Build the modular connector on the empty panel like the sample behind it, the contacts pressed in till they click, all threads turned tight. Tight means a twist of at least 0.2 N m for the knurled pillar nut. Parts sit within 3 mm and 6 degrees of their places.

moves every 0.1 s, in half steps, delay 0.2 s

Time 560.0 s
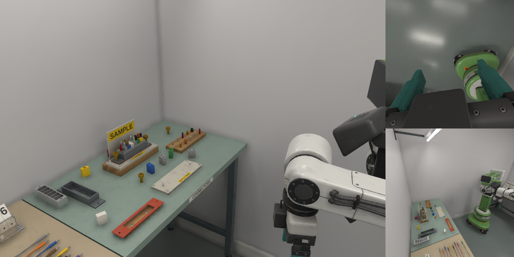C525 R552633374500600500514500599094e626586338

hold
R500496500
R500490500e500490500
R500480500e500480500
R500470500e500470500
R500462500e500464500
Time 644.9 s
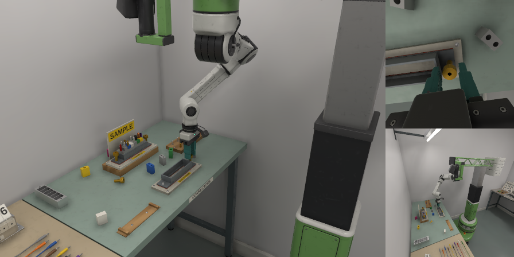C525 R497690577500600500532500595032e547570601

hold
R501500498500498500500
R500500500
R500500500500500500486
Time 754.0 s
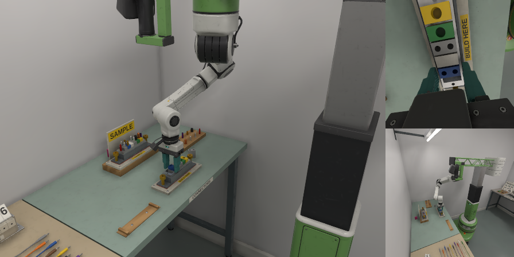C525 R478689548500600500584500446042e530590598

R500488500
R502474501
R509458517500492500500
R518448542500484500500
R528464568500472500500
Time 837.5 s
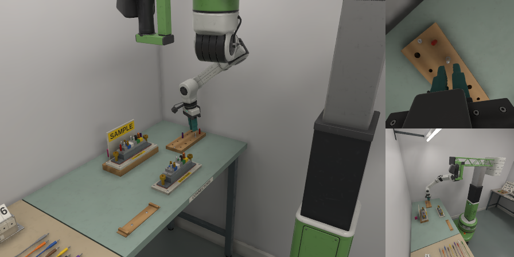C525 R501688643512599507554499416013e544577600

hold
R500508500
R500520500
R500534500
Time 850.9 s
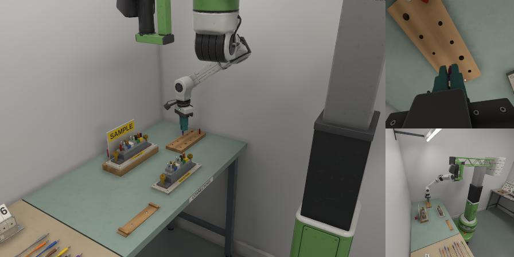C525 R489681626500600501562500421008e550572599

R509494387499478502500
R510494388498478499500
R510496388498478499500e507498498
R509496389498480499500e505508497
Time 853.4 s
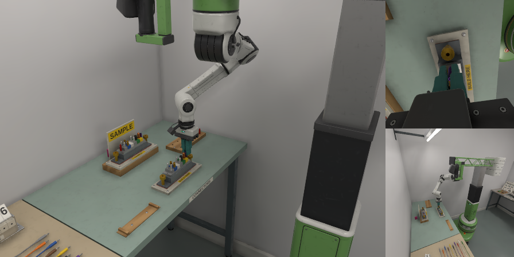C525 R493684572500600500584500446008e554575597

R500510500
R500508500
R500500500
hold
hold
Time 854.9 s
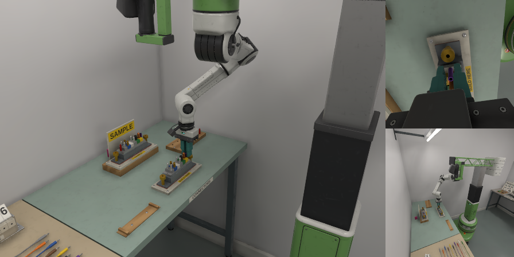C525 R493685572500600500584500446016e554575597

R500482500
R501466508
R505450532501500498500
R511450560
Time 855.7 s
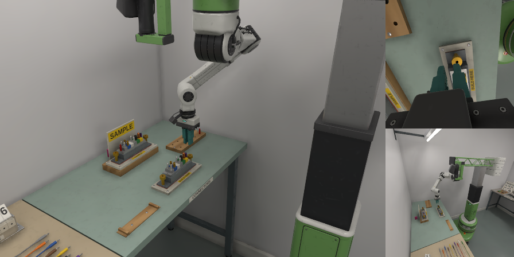C525 R495675587502600502584500446014e558564598

R521516609505502497500
R519516610505502497500
R518516609505502497500
R518516606505502497500
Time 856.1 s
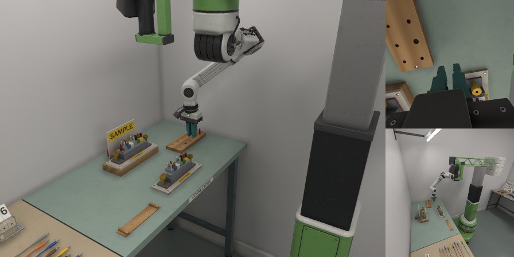C525 R500679610504600505583499444014e558565597

R519516607507502498500
R519516607507500498500
R518514602505500497500
R517512591504502498500
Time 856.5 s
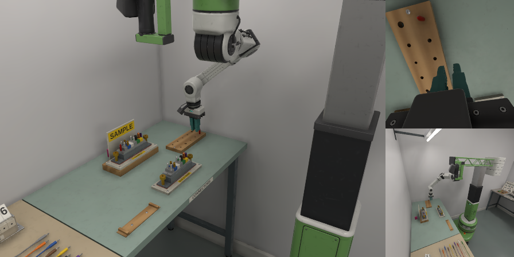C525 R504682634506599509582500443014e553570599

R512510566504502498500
R507506539
R500502516
hold
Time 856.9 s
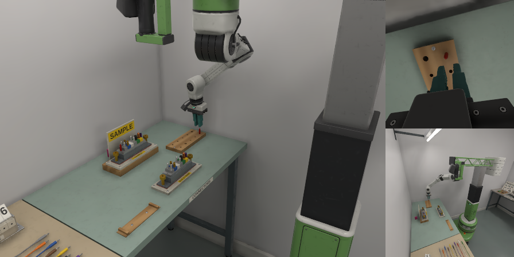C525 R507685651508599511582499442014e548575599

hold
R501508498
R503518500
R500532500
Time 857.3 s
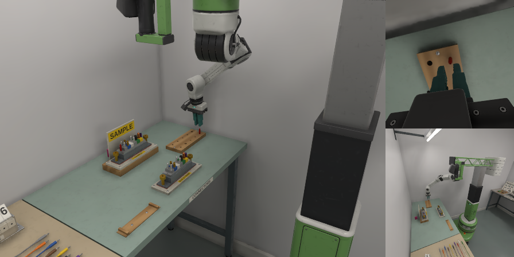C525 R507685652508599511582500442014e547576599

R498540499
R500536497
R501524498
R502512501
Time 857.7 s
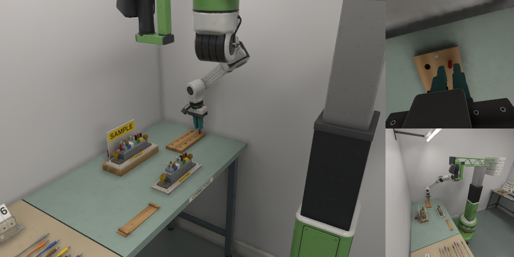C525 R507692652508599511582500442014e544582598

hold
hold
hold
R500498500500500500486
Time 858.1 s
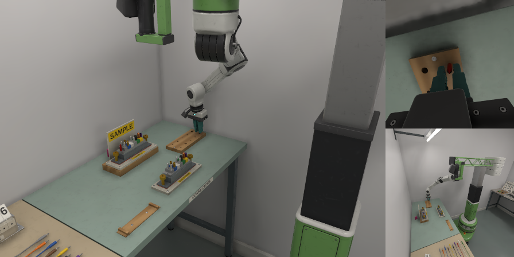C525 R507695652508599511582500442014e544583598

hold
hold
hold
hold
hold
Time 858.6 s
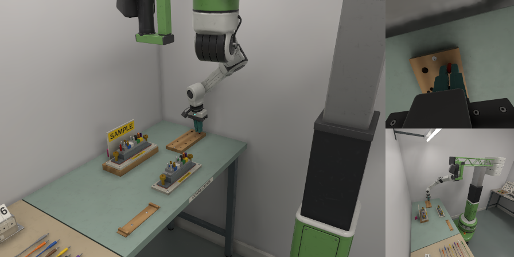C525 R507695652508599511582500442007e544583598

R500492500
R500478500
R499458489
R491438470e537446504
R483434448500498500500
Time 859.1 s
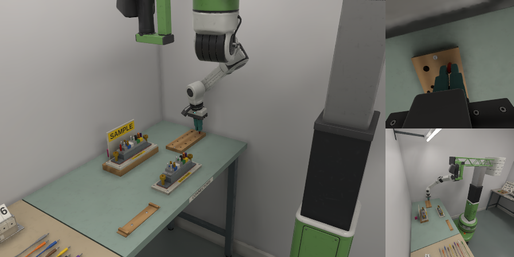C525 R507690652508599511582500442007e546579599

R476446422
R471462405
R470472399
R469474398
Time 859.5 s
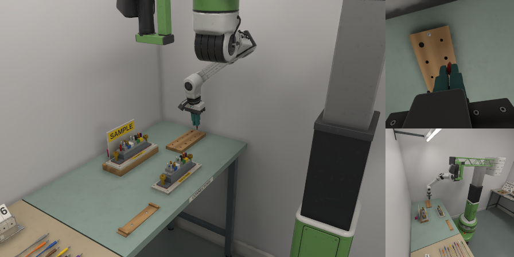C525 R502678636508599512582500443007e553566600

R469474398
R469476398498498499500e493482505
R469476398e491488505
R467474400e488496506
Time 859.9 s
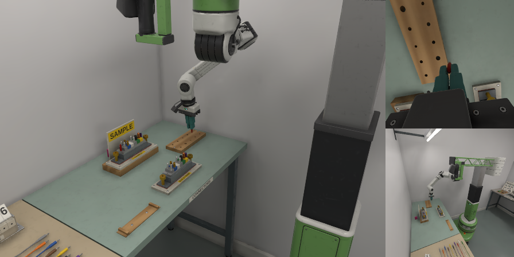C525 R496673614508599512583500444007e552559601

R469474401e481498508
R470476399499498502500e475502508
R469474401e467506509
R469474401e461516510
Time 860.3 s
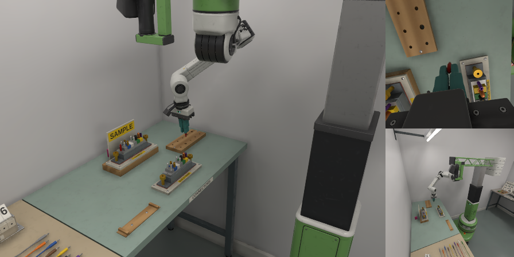C525 R489667592508599512583500444007e548559602

R469474398e451526510
R469476398e444534509
R469474401500498500500e433536508
R470476399e423546503
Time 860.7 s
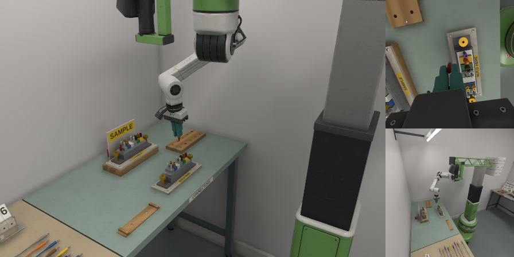C525 R482662570507599512583500445007e538564604

R469480398e413552500
R471502405e411566490
R475538419500498500500e421580478
R483570441e444580471
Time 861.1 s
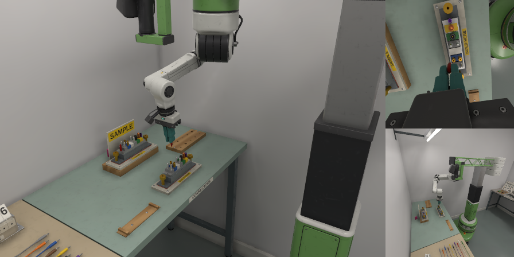C525 R475658549507599512584500445007e520575604

R491586467e471566472
R496578486e489548478
R498556496e497528488
R500530500e501514493
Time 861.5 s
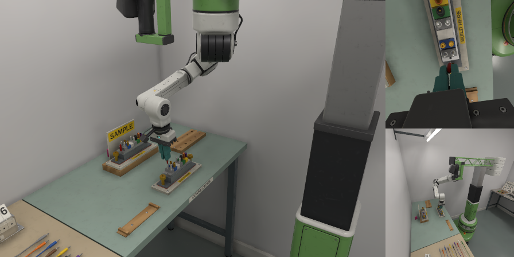C525 R473675540507599512584500446007e512590599

R500510500e501506496
R500502500
hold
hold
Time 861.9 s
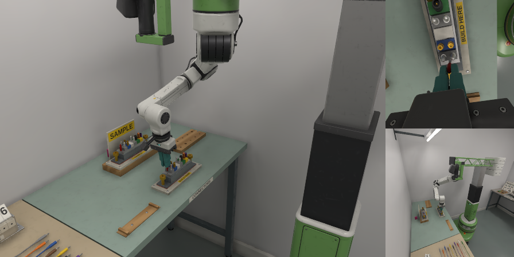C525 R473679540507599512584500446007e512592598

R500500500
R500504500
R500506500
R500506500
R500508500
R500508500
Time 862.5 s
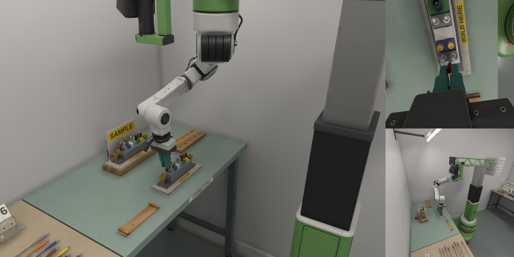C525 R473680540507599512584500446007e512592598

R500508500
R503508500
R503508500
R500510500
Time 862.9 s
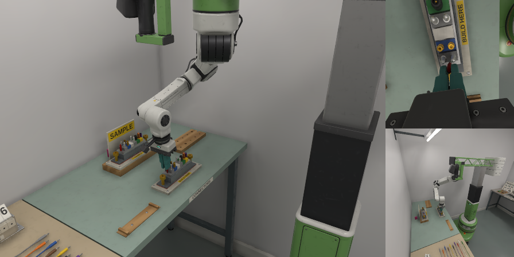C525 R473682540507599512584500446007e512593597

R500510500
R500510500
R500510500
R500510500
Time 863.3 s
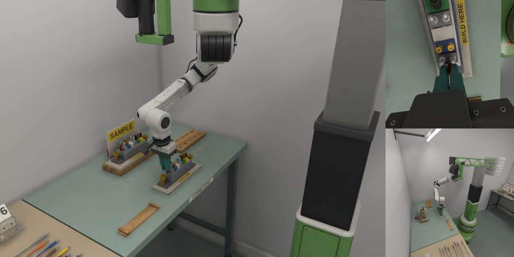C525 R473684540507599512584500446007e512594597

R500508500
R500500500
hold
hold
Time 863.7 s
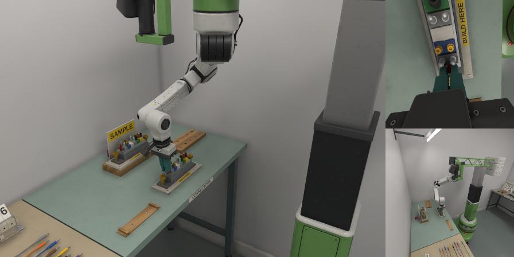C525 R473685540507599512584500446007e512594596

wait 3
R500500500498500499540
R500500500498500499540
R500500500500500500540
R500500500500500500540
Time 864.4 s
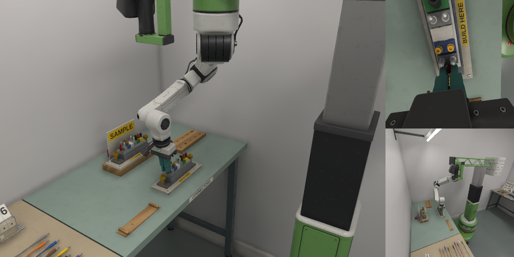C525 R473685540508599511584500446010e512594597

R500498500500500500540
R500498500500500500532
hold
hold
